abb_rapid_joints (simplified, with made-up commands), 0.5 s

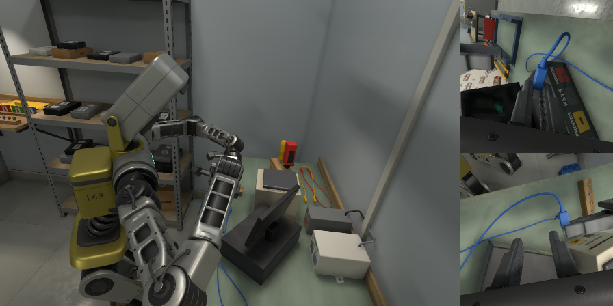R joints 112 87 -84 137 -56 79 -96, 284 -205 199, 11 51 -85, 47 73 50, 33. L joints 85 18 -84 94 -47 54 -148, 337 -137 163, -43 -75 -50, 25 43 -87, 11. Torso joints 292. Base. Camera 49 -778 697, 36 80 -47, 92 -38 5
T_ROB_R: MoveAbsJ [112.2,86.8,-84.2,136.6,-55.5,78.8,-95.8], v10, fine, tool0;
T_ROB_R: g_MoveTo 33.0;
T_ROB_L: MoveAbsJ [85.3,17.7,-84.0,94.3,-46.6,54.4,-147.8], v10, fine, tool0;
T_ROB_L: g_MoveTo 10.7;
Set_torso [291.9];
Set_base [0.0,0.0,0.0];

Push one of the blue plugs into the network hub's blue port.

T_ROB_R: MoveAbsJ [113.0,72.5,-89.8,135.1,-60.6,70.0,-88.7], v150, fine, tool0;
T_ROB_L: MoveAbsJ [85.4,17.7,-83.9,94.2,-46.6,54.5,-147.7], v10, fine, tool0;
T_ROB_L: g_MoveTo 0.0;
Set_base [-0.1,0.4,0.0];
